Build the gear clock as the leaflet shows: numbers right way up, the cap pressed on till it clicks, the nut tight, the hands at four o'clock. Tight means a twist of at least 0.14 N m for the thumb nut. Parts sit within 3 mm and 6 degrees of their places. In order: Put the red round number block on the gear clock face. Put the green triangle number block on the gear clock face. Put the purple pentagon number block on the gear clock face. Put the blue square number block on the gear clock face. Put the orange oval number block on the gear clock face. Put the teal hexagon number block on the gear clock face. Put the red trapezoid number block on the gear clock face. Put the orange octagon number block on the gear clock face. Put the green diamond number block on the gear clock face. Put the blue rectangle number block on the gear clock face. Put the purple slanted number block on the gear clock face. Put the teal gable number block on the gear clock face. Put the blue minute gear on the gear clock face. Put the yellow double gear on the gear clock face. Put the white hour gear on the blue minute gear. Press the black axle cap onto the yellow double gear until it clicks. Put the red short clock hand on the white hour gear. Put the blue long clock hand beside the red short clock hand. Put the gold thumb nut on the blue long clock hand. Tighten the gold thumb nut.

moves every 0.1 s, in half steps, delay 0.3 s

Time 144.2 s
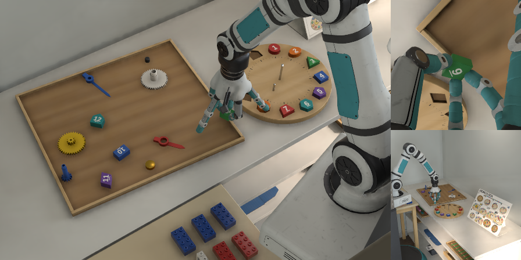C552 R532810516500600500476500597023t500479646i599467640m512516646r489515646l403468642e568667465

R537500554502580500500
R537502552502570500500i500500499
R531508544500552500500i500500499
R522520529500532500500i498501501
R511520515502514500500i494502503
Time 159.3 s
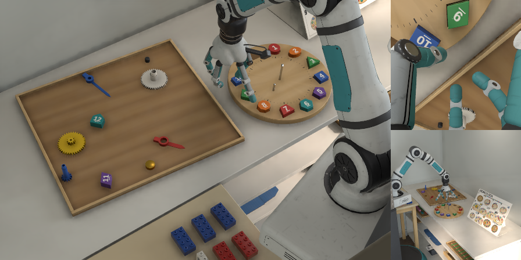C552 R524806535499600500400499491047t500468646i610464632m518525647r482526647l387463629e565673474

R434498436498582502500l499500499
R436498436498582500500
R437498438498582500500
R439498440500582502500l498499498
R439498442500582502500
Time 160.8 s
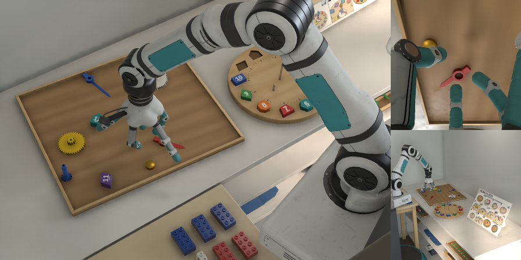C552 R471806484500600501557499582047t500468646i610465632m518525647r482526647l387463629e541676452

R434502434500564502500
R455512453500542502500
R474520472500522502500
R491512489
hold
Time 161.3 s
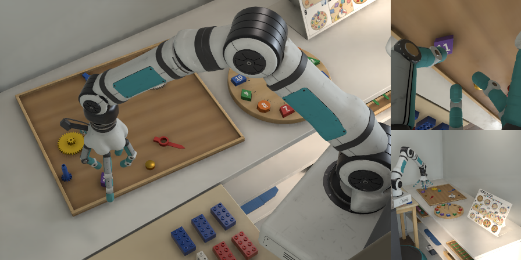C552 R452807466500600500594499534047t500468646i610465632m518525647r482526647l387463629e531683445

R502498500
R502498500
R502500500t500502500i503499497m499498500r501498500
R502508500t500505500m497496500r503496500
R502518500m497496500r503496500
R502526498t500505500m497496500r503496500
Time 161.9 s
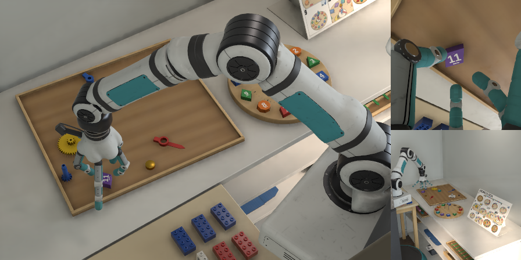C552 R451809465500600500595500530047t500469646i610465632m518525647r482526647l387463629e530684444

R502530498t500502499m498498499r502498499l501500500
R502530500t500500501m499500500r500499500
R502524500t500501500m499499500r501498500
R502514500t500506498i501499499m497496498r503495498l499500499
R502508500t500501500i504499496m500499500r500499500l496499496
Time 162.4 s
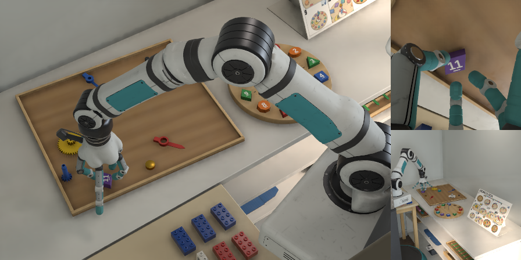C552 R450817464500600500595500530035t500474646i610465632m515520646r485521646l390464631e527688445

Rl496499496
Ri503499497r499502501
Ri503499497
hold
hold
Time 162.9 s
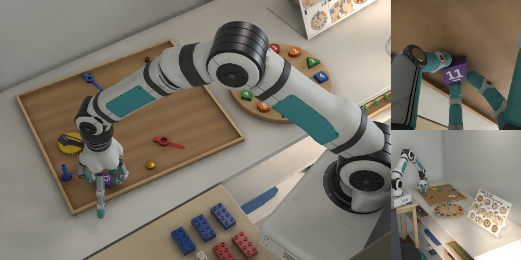C552 R450819464500600500595500530033t500475647i611464631m514519646r486520646l392465633e526690445

hold
R504496502
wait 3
Rt500503500i501499499m499499500r501498500
R502498498t500505500m497497500r503496500
Rt500505500m497496500
Rt500505500i501500499m497496500r503496500
Rt500501500m500499500r500499500
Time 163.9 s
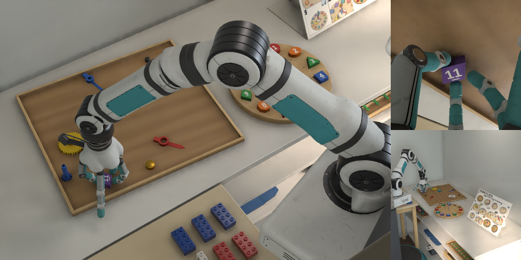C552 R451819465500600500595500530029t500478647i612463630m513519646r487518647l392465633e526689445

Rt500506496i499500500m497496497r503495497l497499497
Rt500511493i497501503m494492494r506491494l499500500
Rt500515492i495502505m493490494r508489493l503501503
R504490502t500514493i494502505l505502504
R506464504t500513493i494502505l506502505
R515444515500502500500i495502504l506502505
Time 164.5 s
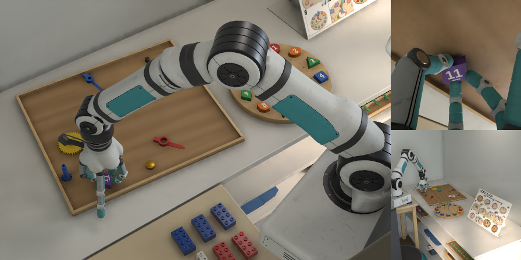C552 R451819464500600500595500530023t500481646i608465634m511516646r488516646l392465634e526689445

R540444538500508500500l505502504
R562458564500514500500i498501502m493492495l503501502
R577478583500518500500
R585492589500522498500
R589498591500526498500
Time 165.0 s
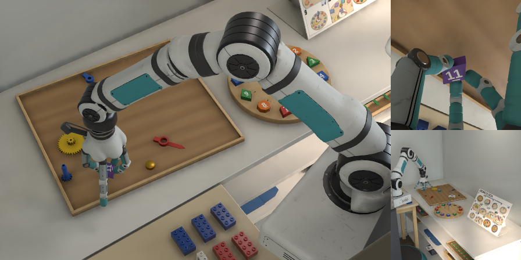C552 R456809471499600500596500526023t500481646i601467639m511516646r488516646l400467640e534681448

R589498593500528500500i499500501
R589498593500530500500
R589498593500530498500
R587498593500530498500
R587498591502530500500
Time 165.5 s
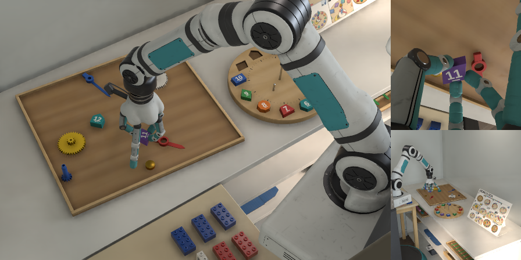C552 R482807498500600500600500500023t500481646i600468640m511516646r488516646l403469642e546675459

R589498591502530500500
R589498593500530498500
R589498593500530498500
R589500591502530500500
R587498591502530500500
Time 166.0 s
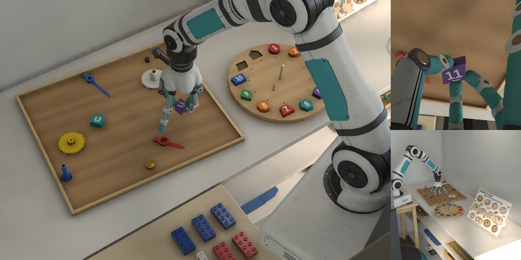C552 R503807522500600500597500474023t500481646i598468641m511516646r488516646l403469642e556675470

R587498593502528498500
R587498593500524498500
R585500589500522500500
R579506581502520500500
R564516566502516498500
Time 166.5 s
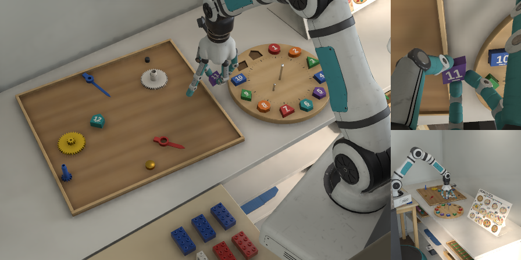C552 R527807548500600499586500448023t500481646i598468641m511516646r488516646l403469642e566679482

R540530540
R519536519502502500500
R506522504
hold
hold
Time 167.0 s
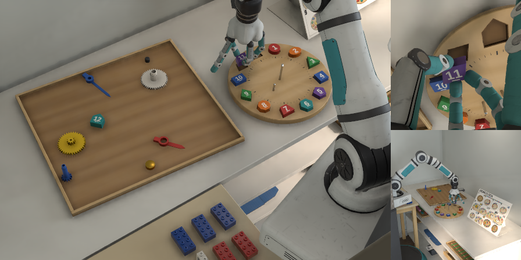C552 R543812565500600499578500437023t500481646i598468641m511516646r488516646l403469642e571686492

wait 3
R500498498
hold
R500498498
hold
hold
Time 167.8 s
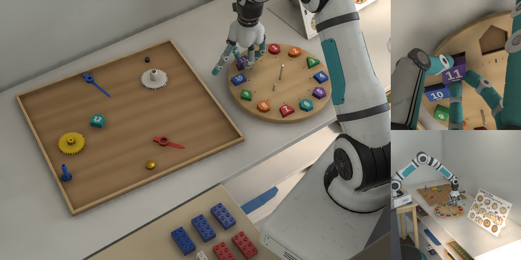C552 R543814566500600500578500437023t500481646i598468641m511516646r488516646l403469642e571686492

hold
R500500500498498498500
R500504502496496496500
R500508500498496498500
R500508498
R502508498
R502508498
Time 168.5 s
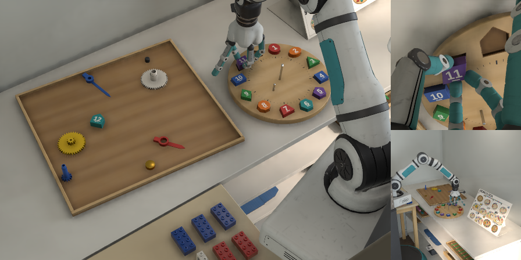C552 R543816566501600499579498439023t500481646i598468641m511516646r488516646l403469642e570688493

R502506500
Rt500512494i502499499m493492495r508489493
R500498498
R500498498
Rt500511494m494493495r507490493
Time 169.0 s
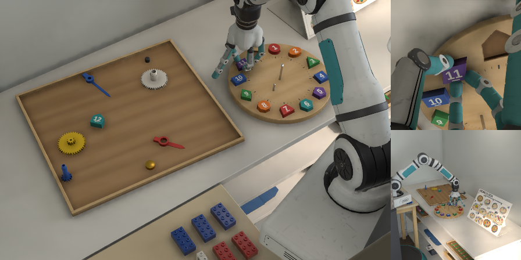C552 R543817566501600499579498439023t500481646i598468641m511516646r488516646l403469642e570689494

Rt500505497m497497498r503495497l499500499
Rt500499500i499500501m500501500r500500501l499500500
Rr500501500l499500500
Rm501501500r500501500
Rt500499500
